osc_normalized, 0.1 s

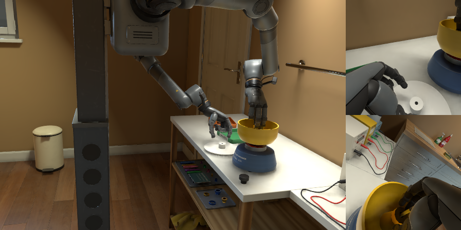R 495 -63 927, 0 1 -100, -27 -96 -1, 36, tips 17 21 123, 26 73 125, 6 73 124, -13 40 66. L 432 133 820, -7 -54 -84, -100 1 8, 34, tips 17 -12 124, 27 -80 125, 6 -44 75, -13 -40 66. Base. Camera -82 -1092 1248, 23 94 -25, 97 -22 3

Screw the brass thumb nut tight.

[-0.004, -0.002, -0.001, 0.000, 0.000, -0.019, 0.45, 0.000, 0.009, 0.000, 0.000, -0.009, 0.000, 0.000, -0.006, 0.000, 0.000, 0.000, 0.000, 0.000, 0.000, 0.000, 0.000, 0.000, 0.000, 0.30, 0.000, 0.000, 0.000, 0.000, 0.000, 0.000, 0.000, 0.000, 0.000, 0.000, 0.000, 0.000, 0.000, 0.000, 0.000]
